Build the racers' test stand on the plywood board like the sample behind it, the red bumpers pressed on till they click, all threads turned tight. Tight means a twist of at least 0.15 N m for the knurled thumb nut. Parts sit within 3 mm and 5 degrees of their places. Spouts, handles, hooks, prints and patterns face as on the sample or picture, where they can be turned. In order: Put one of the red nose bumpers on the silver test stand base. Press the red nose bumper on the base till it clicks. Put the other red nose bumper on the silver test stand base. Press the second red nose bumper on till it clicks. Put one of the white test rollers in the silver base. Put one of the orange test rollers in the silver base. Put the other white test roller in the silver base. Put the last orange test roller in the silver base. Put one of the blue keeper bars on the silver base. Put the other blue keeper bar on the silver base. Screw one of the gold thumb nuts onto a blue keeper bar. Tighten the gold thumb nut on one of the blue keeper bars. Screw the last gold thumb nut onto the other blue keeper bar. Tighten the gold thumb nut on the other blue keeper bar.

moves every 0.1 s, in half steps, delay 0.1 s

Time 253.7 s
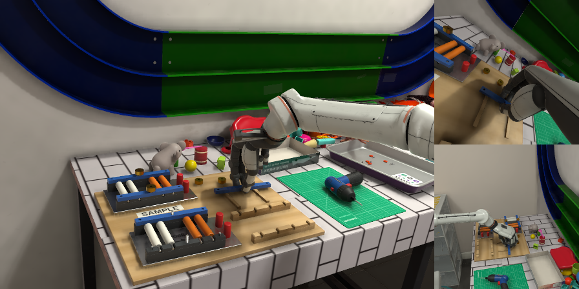C522 R524624496499600504463495593011t521550676i534582678m509583678r486557589l470557580e609555385

R490428474500498500500r500501496l500501497
R478432448r500501496l500501497
R467454424
R461482411r499501496l500501497
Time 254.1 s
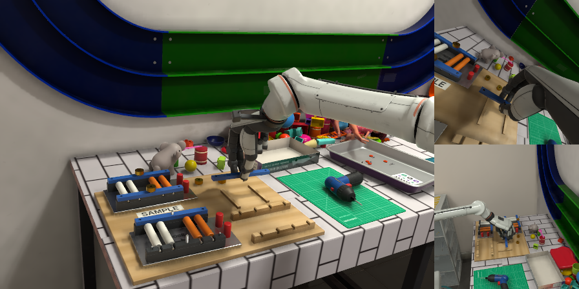C522 R520611486499600505462495593011t521550677i534581678m509583678r486558584l470558576e611554381

R457498404
R459498404
R459498404498498501500r500502498l500501498
R459498404
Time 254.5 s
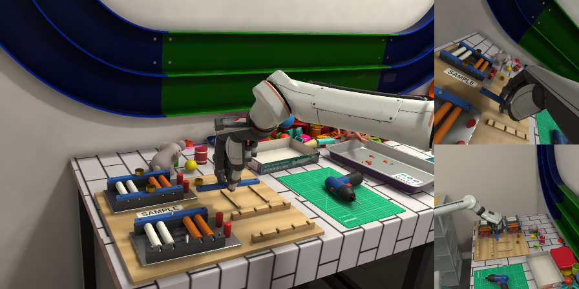C522 R511610465499600505462494592011t521550677i534581678m509583678r486558581l469559573e615553375

R457500406
R457500406498498499500r499502499
R457498404
R457498404
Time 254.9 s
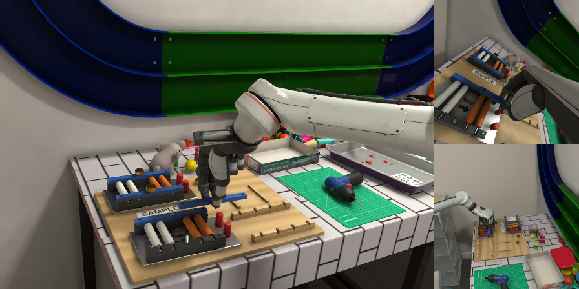C522 R501610444499600505462495592011t521550677i534581678m509583678r486561579l469560572e615553373

R457500406498498501500
R460502410
R467510424
R479518450
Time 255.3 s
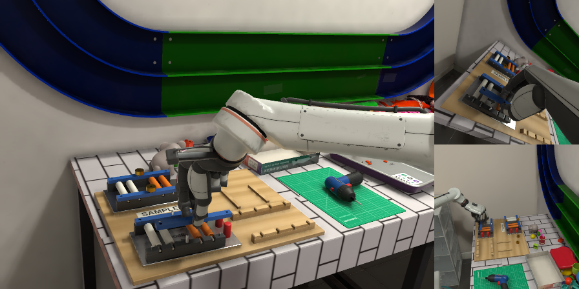C522 R493611426499600506461494592011t521550677i534581678m509583678r485561579l469560572e612553371

R490514474
R498504492
hold
hold
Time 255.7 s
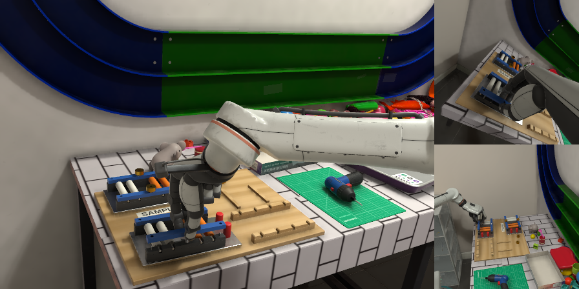C522 R491613422499600505461495592011t521550677i534581678m509583678r485561579l469560572e612553371

hold
R502498501498500501500
hold
R502498499
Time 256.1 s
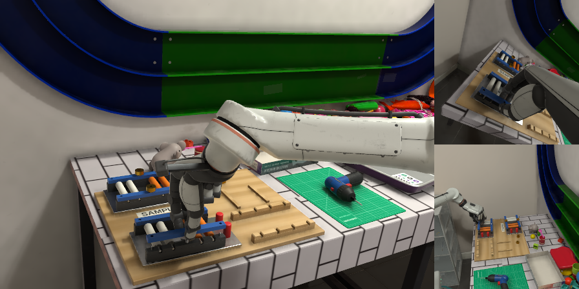C522 R491613422499600504461496592011t521550677i534581678m509583678r485561579l469560572e611553371

R501502498502500501500
R501506498
R504510499
R504510501
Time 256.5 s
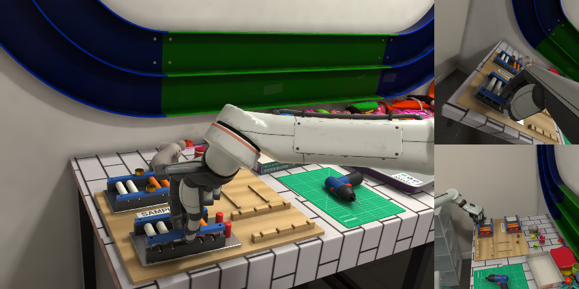C522 R491615422498600505461495592011t521550677i534581678m509583678r485561579l469560572e612553371

R502510501
R500508500
R502510499
R502510499
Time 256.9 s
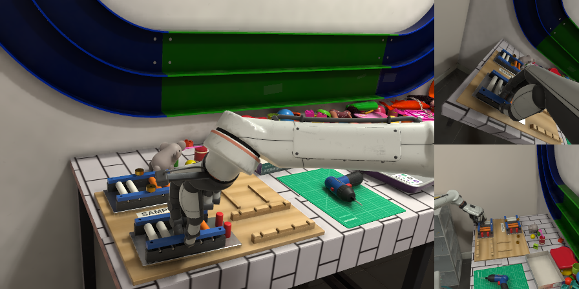C522 R491617422498600505461495592011t521550677i534581678m509583678r485561579l469560572e612553371

R502508501
hold
hold
R502500499t503513496
hold
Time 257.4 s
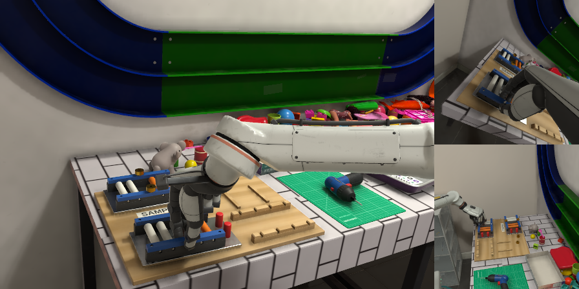C522 R491619422498600505461495592011t521550677i534581678m509583678r485561579l469560572e612553371

Rt502508497i499496498m500496498
Rt500502500i500499500m500499500
R502502501t499499500i500501500m500501500
R502500501t499499500i500501500m500502500
Rt500498500i500502500m500503500
R502496499t500498500i500503500m500503500
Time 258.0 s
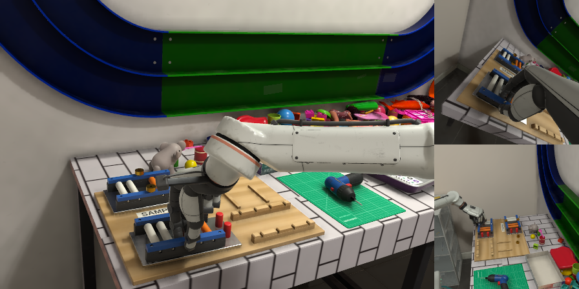C522 R491619422498600505461495592015t521548677i535583678m509585678r485561579l469560572e612553371

R502488501t500496500i500504500m500503500
R501466504t500498500i500504500r500499502l500499502
R505450515i499502500r501495505l501496504
R514448546500498500500r500497508l500498506
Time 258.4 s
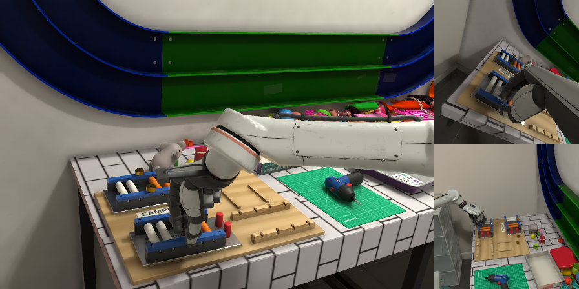C522 R491613423498600505461495592021t521545677i534588678m509587678r486559582l469558574e612553371

R520462575498496499500t500497500i499503500m500503500r500499505l502497505
R524480593498494499500t500496500i500504500m500505500r500500504l501499507
R524492601500492500500r500500503l501499506
R526498601501492502500r500500503
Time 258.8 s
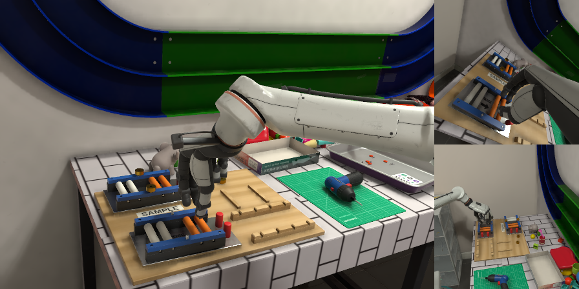C522 R496608442499600503456497590028t521542677i534591678m509592678r486557588l470555582e611553374

R526498601500492500500r500500503
R527498603500492500500r500500503l501500501
R525498599501494502500r500500503
R526498601501494502500
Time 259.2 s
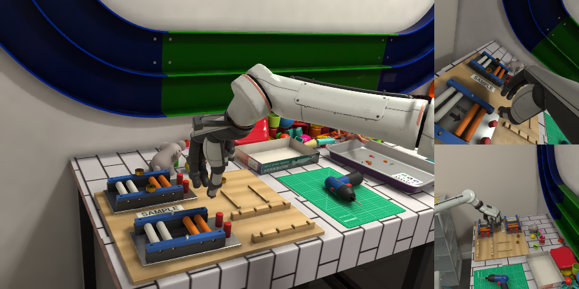C522 R501608464499600502451498587029t521541677i534591678m509592678r486557592l470555584e608554379

R524498601500492500500r500500502
R526500601500492500500
R525500599502494501500
R525498599502494501500
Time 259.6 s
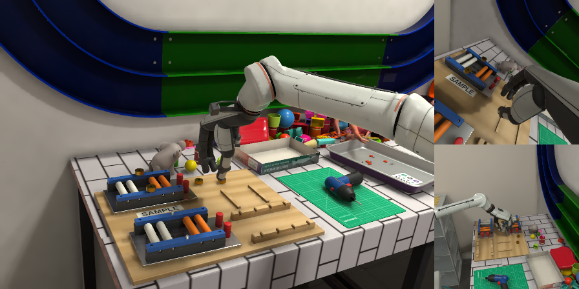C522 R506608485500600501446499584029t521541677i534592678m509592678r486557594l470555584e603557389

R525504597500492500500
R523522591500492500500
R519540576
R510550541502498501500
